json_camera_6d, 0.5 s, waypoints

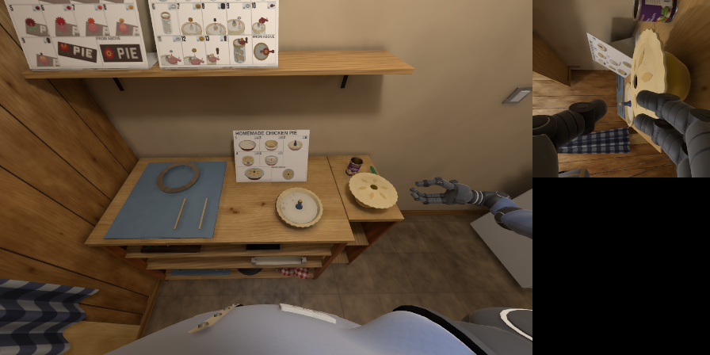R 701 52 832, -92 -17 35, 13 71 69, 32, tips 0 -28 176, 15 27 178, -15 27 178. Base. Head 0 49. Camera 837, -1 -66 -75
{"arm": {"position": [0.701, 0.052, 0.832], "rotation": [0.362, -0.681, 0.636, 0.131, 0.713, 0.689], "gripper": 0.032, "thumb": [0.000, -0.028, 0.176], "index": [0.015, 0.027, 0.178], "middle": [-0.015, 0.027, 0.178]}, "base": [0.000, 0.000, 0.000], "head": [0.000, 0.848]}

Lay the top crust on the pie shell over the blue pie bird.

{"arm": {"position": [0.705, 0.056, 0.837], "rotation": [0.359, -0.690, 0.628, 0.044, 0.684, 0.728], "gripper": 0.033, "thumb": [0.000, -0.028, 0.176], "index": [0.015, 0.027, 0.178], "middle": [-0.015, 0.027, 0.178]}, "base": [0.000, 0.000, 0.000], "head": [0.001, 0.847]}
